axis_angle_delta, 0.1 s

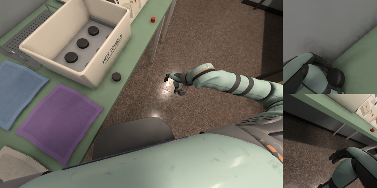R 345 -240 750, -20 0 -98, 95 26 -19, 73, tips 12 -3 104, 18 82 105, 3 82 106. L 547 711 802, 0 0 -100, -47 -88 0, 52, tips 13 -6 105, 17 -72 106, 4 -70 105. Base. Camera 179 -15 1237, 29 -12 -95, -22 -97 6

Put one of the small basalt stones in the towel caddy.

right position: 0.0 0.0 0.0; gripper: 7.3; thumb: 0.0 0.0 0.0; index: 0.0 0.1 0.0; middle: 0.0 0.0 0.0
left gripper: 4.5; thumb: 0.0 -0.4 0.0; index: 0.0 0.4 0.0; middle: 0.0 0.5 0.0
base: 0.0 0.0 0.0
